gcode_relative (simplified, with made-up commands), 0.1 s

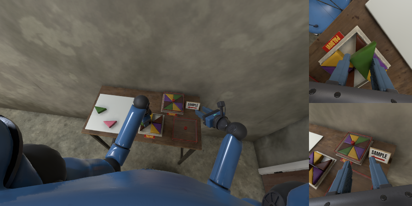R 491 -198 194, 69 44 -58, 54 -84 0, 38. L 437 117 78, 1 0 -100, 79 61 1, 43. Base. Camera 99 9 855, 53 7 -85, 13 -99 0

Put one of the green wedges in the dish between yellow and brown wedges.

T2 G91 G1 X-7.6 Y-6.1 Z-2.2 A-0.2 B0.1 C2.0 S41.3
